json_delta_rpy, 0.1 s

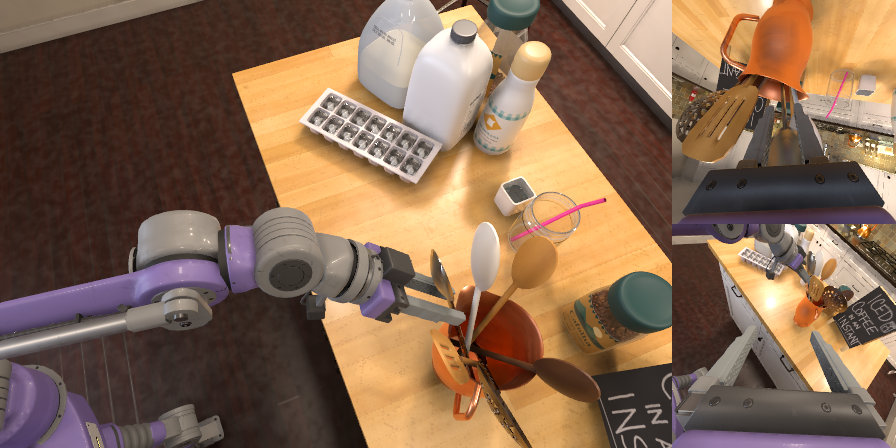R 364 -172 384, 62 54 -58, 75 -63 21, 80. L 680 8 247, 73 -35 -59, 19 93 -32, 28. Camera 503 -85 791, 14 42 -90, 94 -35 -2

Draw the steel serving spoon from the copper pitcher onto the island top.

{"left": {"grip": 0.00}}
